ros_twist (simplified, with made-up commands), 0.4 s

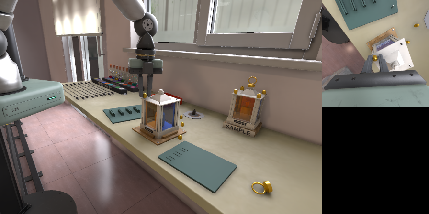R 507 172 889, 0 0 -100, 84 55 0, 19. Base. Camera 715 -400 1052, -23 91 -33, 96 26 5

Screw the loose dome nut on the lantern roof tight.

twist: {linear: {x: -0.001, y: -0.001, z: 0.000}, angular: {x: 0.00, y: 0.00, z: 2.09}}
gripper: {position: 0.019}
cmd_vel: {linear: {x: 0.000, y: 0.000}, angular: {z: 0.000}}
